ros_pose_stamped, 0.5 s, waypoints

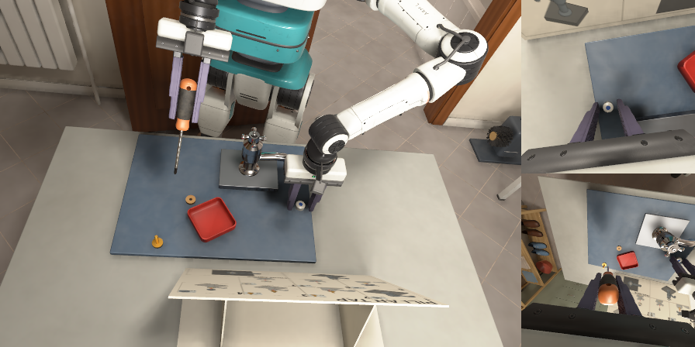R 506 -29 265, 46 2 -89, -27 95 -12, 32. L 467 253 25, 0 0 -100, 29 -96 0, 42. Base. Camera 1007 203 811, -60 -7 -79, -28 95 12
right_pose: {position: {x: 0.5064, y: -0.0293, z: 0.2645}, orientation: {x: -0.148, y: 0.960, z: -0.028, w: 0.237}}
right_gripper: {position: 0.0323}
left_pose: {position: {x: 0.4672, y: 0.2529, z: 0.0253}, orientation: {x: -0.989, y: -0.145, z: 0.001, w: 0.000}}
left_gripper: {position: 0.0419}
base: {forward: 0.0000, left: 0.0000, turn_left: 0.000}

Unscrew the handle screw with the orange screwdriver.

right_pose: {position: {x: 0.4581, y: 0.0420, z: 0.2958}, orientation: {x: 0.325, y: 0.939, z: 0.027, w: 0.108}}
right_gripper: {position: 0.0004}
left_pose: {position: {x: 0.4670, y: 0.2528, z: 0.0251}, orientation: {x: -0.989, y: -0.145, z: 0.001, w: 0.000}}
